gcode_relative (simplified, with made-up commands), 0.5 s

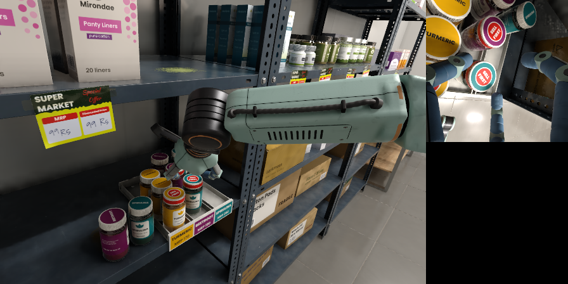R 540 132 999, 63 -30 -71, -5 -93 35, 69, tips 0 -42 146, 37 21 146, -37 21 146. Base. Camera 104 416 1295, 72 -57 -40, -59 -80 8

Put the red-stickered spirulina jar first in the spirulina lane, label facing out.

G91 G1 X-0.9 Y-8.0 Z-2.1 A0.7 B0.3 C-5.8 S69.3
